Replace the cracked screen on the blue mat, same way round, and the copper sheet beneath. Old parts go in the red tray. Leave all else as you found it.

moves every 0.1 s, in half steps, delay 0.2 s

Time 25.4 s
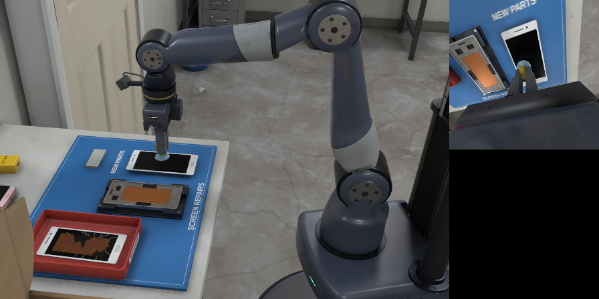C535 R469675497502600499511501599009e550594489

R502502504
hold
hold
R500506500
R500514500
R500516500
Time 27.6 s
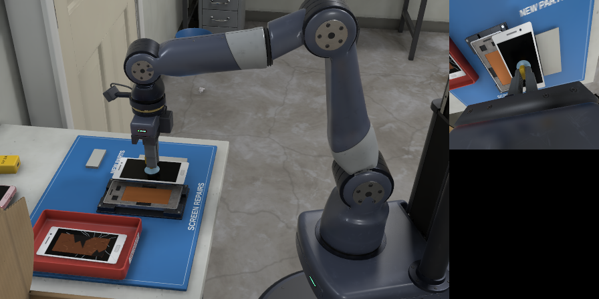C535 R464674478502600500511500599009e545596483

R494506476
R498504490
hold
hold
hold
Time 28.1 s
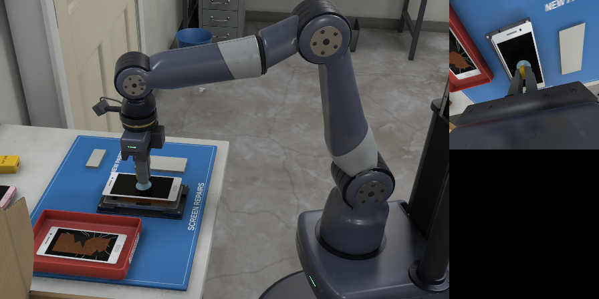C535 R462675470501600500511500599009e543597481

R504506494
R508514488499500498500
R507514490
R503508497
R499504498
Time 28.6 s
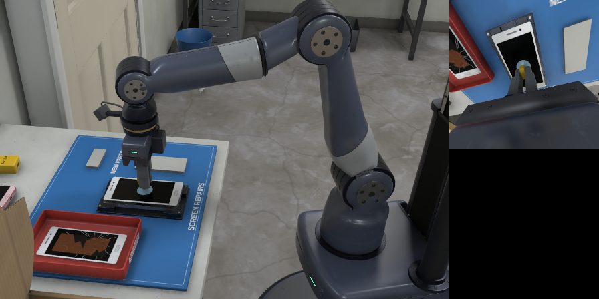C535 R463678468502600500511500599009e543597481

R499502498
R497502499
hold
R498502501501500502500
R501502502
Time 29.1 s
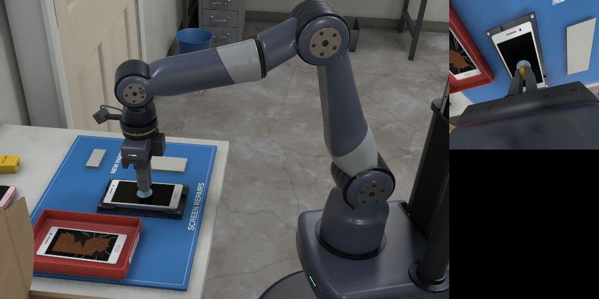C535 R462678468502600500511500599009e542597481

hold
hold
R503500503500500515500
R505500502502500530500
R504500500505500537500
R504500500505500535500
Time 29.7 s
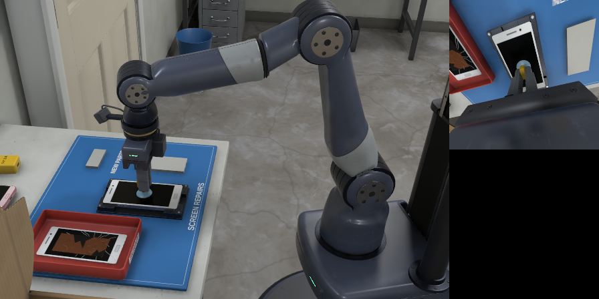C535 R463678468494600500511501599009e549595481

R505490502502500523500
R503480507501500506500
R507476525500498496500
R514480546499498487500
R520488570498498481500
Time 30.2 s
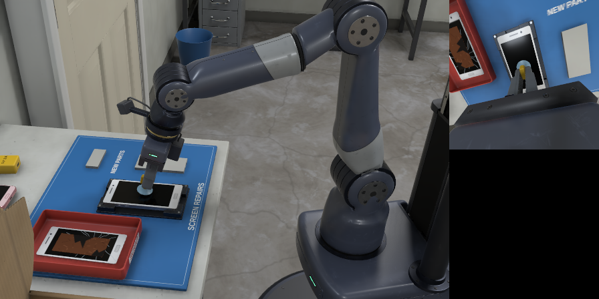C535 R464675469475597503511500599009e558592483

R525496587498498477500
R527500597498498477500
R529500605499496478500
R526500604
R525500601500498496500
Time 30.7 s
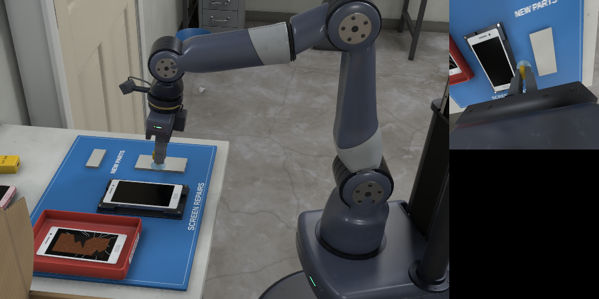C535 R470673491493600500509500600009e556593488

R520508585502498499500
R515518568502498499500
R508526538
R505528515
R502518504
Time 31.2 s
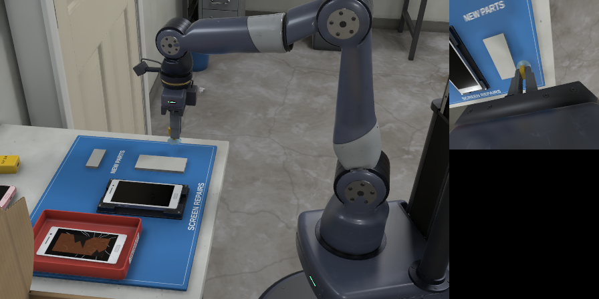C535 R475675512497600500506501600009e556593492

hold
hold
hold
hold
R500510500
R500520500
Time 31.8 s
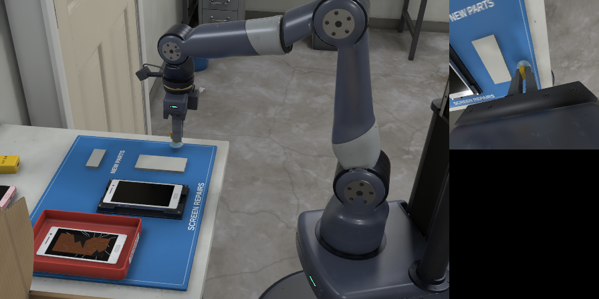C535 R475679514497600500506500600009e555593492

R500520500
R502512499500498500524
R502506499
hold
hold
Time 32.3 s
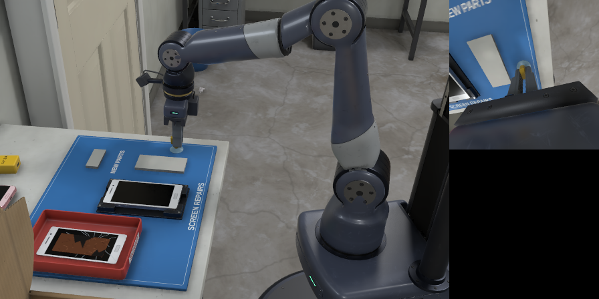C535 R475683514497600500505500600009e553593493

hold
hold
hold
hold
R500496500
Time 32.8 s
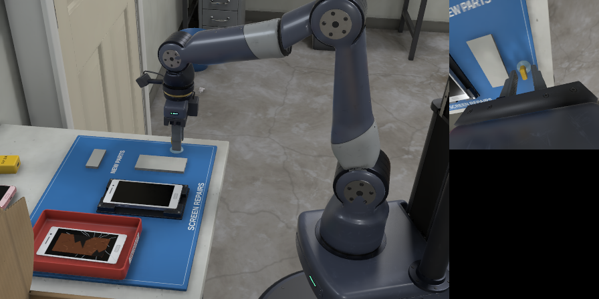C535 R475683514497600500505500600033e553593493

R501482502
R503464501500500500540
R506446499501500497540
R510430498500500496540
R524420494499500494540
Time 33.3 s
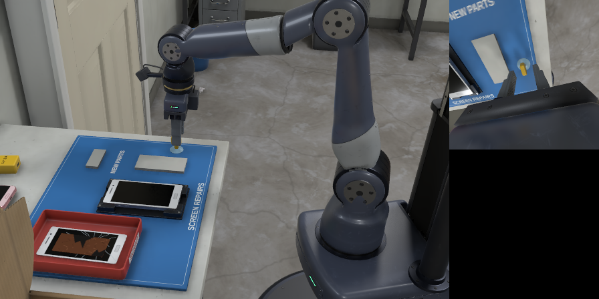C535 R475676514498600500505500600047e555593492

R537414490498500496540
R548422485498500496540
R551440486499500498536
R543454488
R535464491
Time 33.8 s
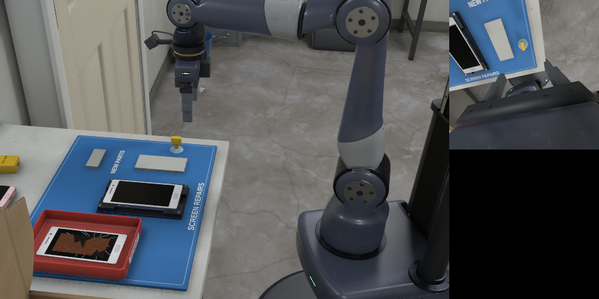C535 R485655511501600500506500600092e567591489

R520480496
hold
hold
hold
hold
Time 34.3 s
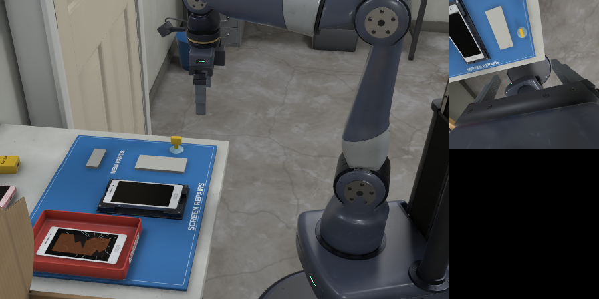C535 R490651510501600500506500600110e571590487

R499500498
hold
hold
hold
hold
hold
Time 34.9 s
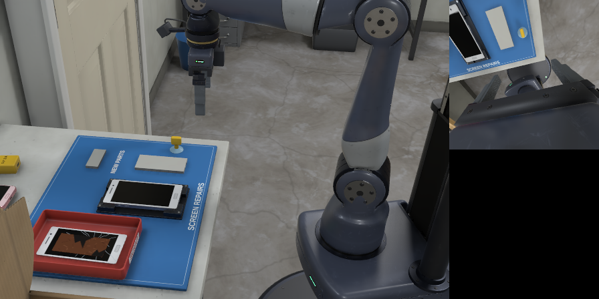C535 R490651510501600500506500600110e571590487

hold
hold
hold
hold
hold
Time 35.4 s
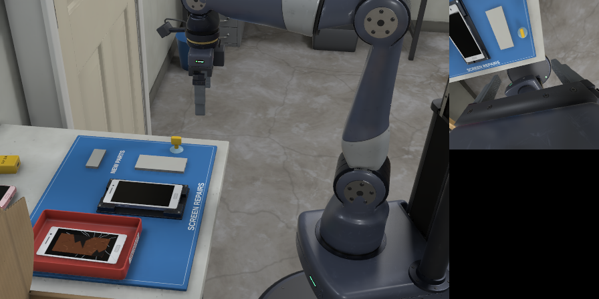C535 R490651510501600500506500600110e571590487

done
